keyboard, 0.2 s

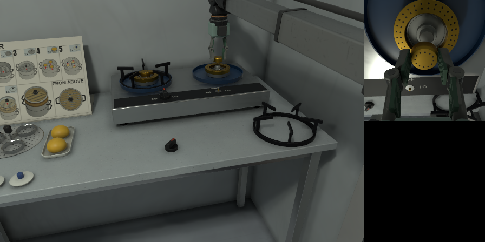R 135 366 1155, 0 100 -1, 98 0 21, 37. Camera 531, -1 50 87, 100 3 0

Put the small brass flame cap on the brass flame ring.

> w2 x36
